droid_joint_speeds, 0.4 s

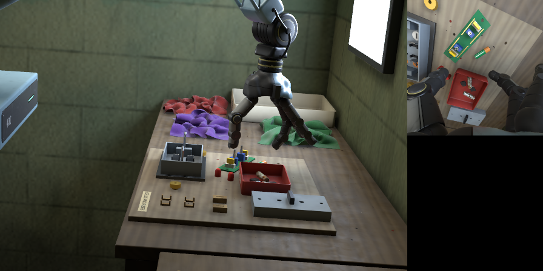R joints -23 46 8 91 -7 45 20, 700 349 895, -2 -1 -100, 97 24 -2, 90, tips 0 -72 176, 30 124 157, 0 41 178, -30 123 159. Torso joints 517. Camera 444 -1261 1326, 7 96 -26, 100 -5 7

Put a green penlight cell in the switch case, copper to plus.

[0.12, 0.15, 0.30, -0.14, -0.34, 0.00, -1.04, 0.53, 0.000, 0.033, 0.000, 0.000, 0.000, 0.000, 0.000, 0.000, 0.000, 0.000, 0.000, 0.000, 0.000]
